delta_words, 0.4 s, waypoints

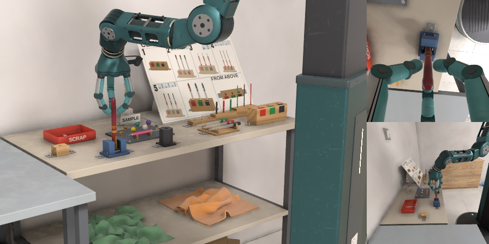R -190 372 1628, 0 100 1, 26 1 -97, 20, tips 0 -18 152, 15 9 152, -17 10 152. Base. Camera 504, 0 24 97, 100 0 0

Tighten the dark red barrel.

R left 1 tipaway 0 close 7t500504500i497498500m504498500 B500500500
